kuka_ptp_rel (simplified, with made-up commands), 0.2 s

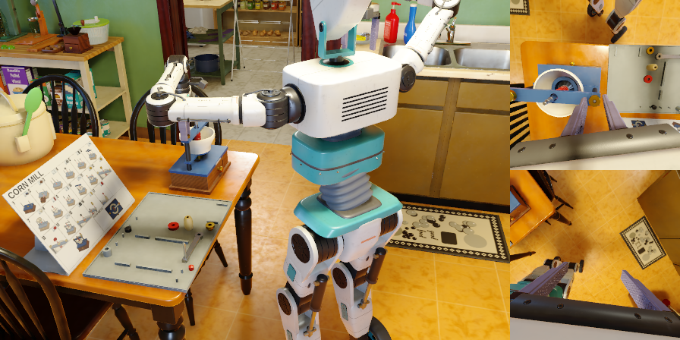R joints -9 128 32 100 -49 100 -152, 364 -355 1215, 0 0 -100, 0 -100 0, 128. L joints 89 59 -83 95 90 -97 -89, 480 336 994, 0 0 -100, -82 57 0, 37. Torso joints 391. Base. Camera -1022 916 1732, 76 -43 -49, -51 -86 -3

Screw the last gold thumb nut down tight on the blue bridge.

R: PTP_REL {A1 -0.04, A2 -0.01, A3 0.02, A4 0.06, A5 -0.02, A6 -0.05, A7 0.05}
L: PTP_REL {A1 -0.66, A2 0.02, A3 0.67, A4 0.26, A5 -0.33, A6 -0.12, A7 23.95}
